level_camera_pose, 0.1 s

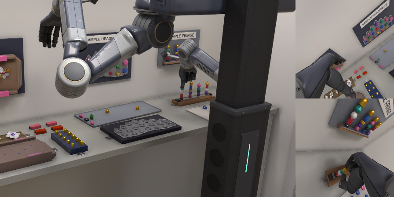R 193 532 1820, 1 100 4, 18 -4 98, 12, tips 17 28 106, 17 66 107, 7 43 71, -10 41 62, -22 39 56. L -285 285 1377, 0 100 0, 57 0 -82, 96, tips 15 12 123, 21 -106 124, 4 -106 125, -13 -107 122, -28 -104 102. Base. Camera 1434, 2 31 95, 100 -6 0
R548633705501600504518496598012t500500500i500500500m500500500r500500500l500500500 L429571594500600500557500418096t500500500i500500500m500500500r500500500l500500500 B500500500

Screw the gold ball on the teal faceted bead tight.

R548633705499600504480496598012m500500502r500500503l501499503
